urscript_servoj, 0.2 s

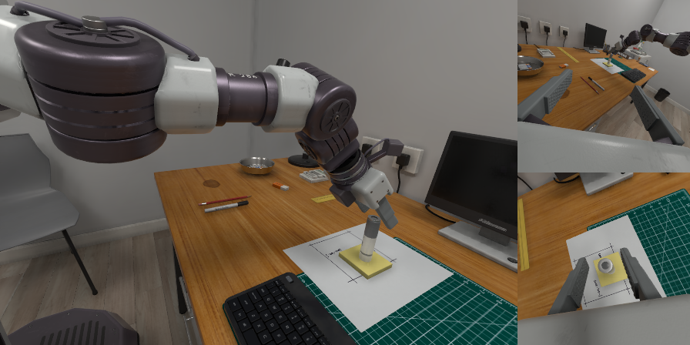R joints 68 44 -60 54 -46 -24 -96, 760 -442 116, 67 -8 -74, -12 -99 0, 56. L joints 2 79 -61 142 27 2 -139, 370 144 206, 65 -76 -7, -76 -65 5, 104. Torso joints 667. Camera 346 -697 348, 45 83 -34, 89 -46 4
servoj([1.1804, 0.7754, -1.0414, 0.9460, -0.8002, -0.4197, -1.6705]) # right
rq_move(117) # right
servoj([0.0382, 1.3867, -1.0641, 2.4866, 0.4669, 0.0325, -2.4193]) # left
rq_move(0) # left
set_torso([0.667])

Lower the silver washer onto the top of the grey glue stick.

servoj([1.1868, 0.7862, -1.0360, 0.9706, -0.8199, -0.4304, -1.6550]) # right
